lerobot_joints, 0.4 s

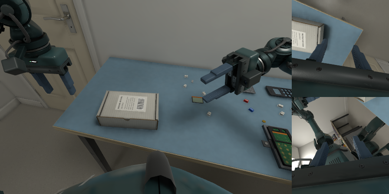R joints 71 58 -69 98 -29 80 18, 384 -137 217, -41 86 -31, 1 -34 -94, 60. L joints 97 65 -80 118 -80 103 -126, 384 277 189, 0 0 -100, 1 100 0, 60. Torso joints 331. Base. Head 4 46. Camera 110 6 460, 69 5 -72, 7 -100 0
{"right_j1.pos": 71.1, "right_j2.pos": 58.3, "right_j3.pos": -69.3, "right_j4.pos": 98.5, "right_j5.pos": -28.6, "right_j6.pos": 80.2, "right_j7.pos": 17.5, "right_grip.pos": 55, "left_j1.pos": 96.6, "left_j2.pos": 64.8, "left_j3.pos": -79.7, "left_j4.pos": 117.8, "left_j5.pos": -79.9, "left_j6.pos": 103.2, "left_j7.pos": -126.0, "left_grip.pos": 55, "t1.pos": 330.9, "forward.pos": 0.0, "left.pos": 0.0, "turn_left.pos": 0.0, "pan.pos": 4.1, "tilt.pos": 46.0}

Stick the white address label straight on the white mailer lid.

{"right_j1.pos": 71.1, "right_j2.pos": 58.3, "right_j3.pos": -69.3, "right_j4.pos": 98.5, "right_j5.pos": -28.6, "right_j6.pos": 80.2, "right_j7.pos": 17.6, "right_grip.pos": 55, "left_j1.pos": 96.8, "left_j2.pos": 67.3, "left_j3.pos": -79.1, "left_j4.pos": 117.9, "left_j5.pos": -79.6, "left_j6.pos": 104.4, "left_j7.pos": -128.3, "left_grip.pos": 55, "t1.pos": 330.9, "forward.pos": 0.0, "left.pos": 0.0, "turn_left.pos": 0.0, "pan.pos": 4.1, "tilt.pos": 45.9}
